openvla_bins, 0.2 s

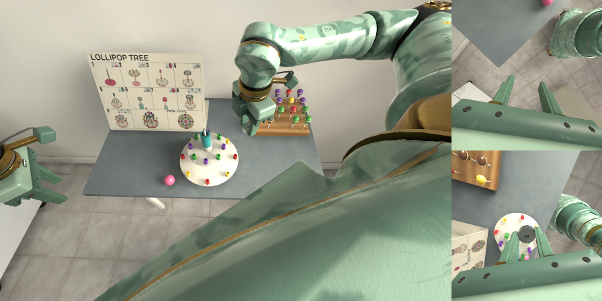R 62 -66 493, 1 51 86, 47 76 -45, 31. L -396 90 419, 0 50 86, 57 71 -42, 48. Base. Head -33 60. Camera 641, 0 -51 -86

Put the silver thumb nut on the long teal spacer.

85 125 129 128 128 128 49 128 128 128 128 128 128 111 128 128 128 128 128
